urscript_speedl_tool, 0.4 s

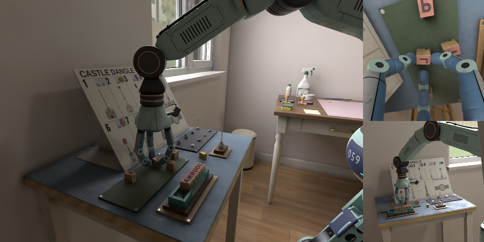R -72 261 521, 0 100 0, 33 0 -94, 26, tips 0 -21 147, 18 10 147, -18 11 147. Camera 296, 0 28 96, 100 -1 0

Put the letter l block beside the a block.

speedl(in_tool([0.000, 0.000, 0.000, 0.00, 0.00, 0.00]), a=5)
rq_move(244)
set_thumb([0.000, 0.009, -0.004])
set_index([-0.009, -0.004, -0.005])
set_middle([0.009, -0.005, -0.007])
